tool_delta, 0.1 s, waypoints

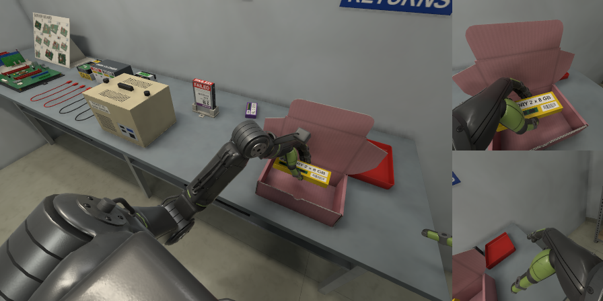R 450 380 167, -17 53 83, 98 -1 21, 96, tips 15 -12 123, 24 105 124, 6 106 125, -10 40 66, -22 39 59. L 214 424 361, 53 82 -22, -47 7 -88, 45, tips 16 -15 124, 24 -75 125, 7 -75 125, -10 -42 56, -22 -42 51. Base. Head 38 45. Camera 542, 0 70 71, 100 0 0

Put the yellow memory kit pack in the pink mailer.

R500499500500500500500t500500500i499500500m500500500r500500500l500500500 L507498517501500500485t501487498i499507499m500506498r500500500l500500500 B500500500
